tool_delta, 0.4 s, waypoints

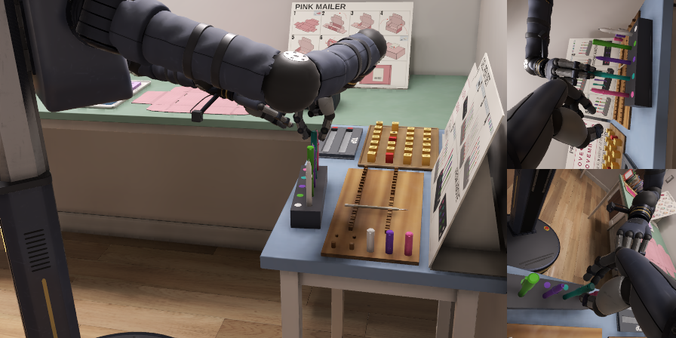R 109 470 1272, -2 100 4, -85 -4 52, 19, tips 15 30 124, 24 64 125, 7 64 125, -10 41 60, -22 40 53. L 51 486 1391, 76 64 5, -36 37 86, 9, tips 15 -30 124, 16 -64 125, 6 -44 74, -10 -41 66, -22 -39 59. Base. Camera 615, -2 39 92, 100 5 0

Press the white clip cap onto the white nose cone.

R500500489500500501501t500499500i500501500m500500500r500500503l500499505 Lt500500500i500501500m500500500r500500500l500500499 B500500500
